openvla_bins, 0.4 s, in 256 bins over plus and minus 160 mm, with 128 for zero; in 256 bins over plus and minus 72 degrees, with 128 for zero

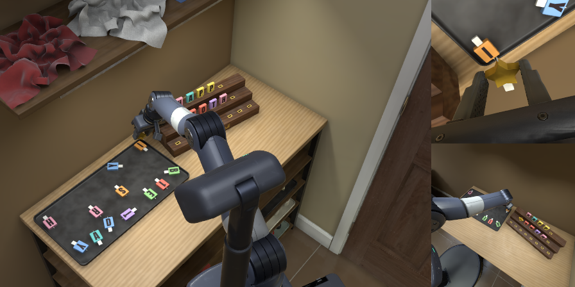R -269 -33 1827, -41 46 79, -78 28 -57, 40. Base. Camera 1461, 4 -67 -74

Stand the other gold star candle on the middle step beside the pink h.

185 80 125 103 147 186 84 128 128 128
